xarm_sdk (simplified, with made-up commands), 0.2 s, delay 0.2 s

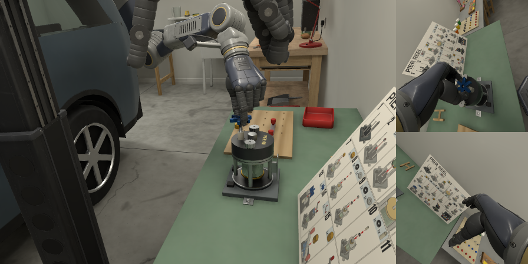R 369 -393 1248, 0 0 -100, 100 0 0, 96, tips 15 -12 123, 21 106 124, 4 106 125, -13 107 122, -28 104 102. L 415 -19 1030, 1 -3 -100, -29 96 -3, 13, tips 15 -28 124, 15 -66 125, 7 -46 62, -10 -43 56, -22 -41 51. Base. Camera 389 -649 1288, -11 90 -42, 99 8 -8
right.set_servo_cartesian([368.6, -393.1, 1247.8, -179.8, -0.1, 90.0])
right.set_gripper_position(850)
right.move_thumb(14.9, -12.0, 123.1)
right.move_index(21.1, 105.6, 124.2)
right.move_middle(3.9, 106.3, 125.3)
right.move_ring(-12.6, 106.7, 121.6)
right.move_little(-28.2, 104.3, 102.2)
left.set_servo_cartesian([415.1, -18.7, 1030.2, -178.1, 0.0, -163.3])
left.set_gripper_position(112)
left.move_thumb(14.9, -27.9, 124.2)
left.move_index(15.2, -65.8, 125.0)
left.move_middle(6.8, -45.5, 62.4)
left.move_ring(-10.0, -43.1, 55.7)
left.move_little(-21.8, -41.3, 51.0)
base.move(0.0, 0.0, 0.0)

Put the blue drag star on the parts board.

right.set_servo_cartesian([368.9, -393.1, 1247.7, -179.8, -0.2, 90.0])
left.set_servo_cartesian([414.8, -18.9, 1051.9, -178.2, -0.1, -163.4])
left.set_gripper_position(1)
left.move_thumb(16.0, -42.2, 120.4)
left.move_index(17.0, -51.8, 121.4)
left.move_middle(6.9, -44.8, 63.2)
left.move_ring(-10.1, -43.4, 55.5)
left.move_little(-21.2, -40.8, 51.8)
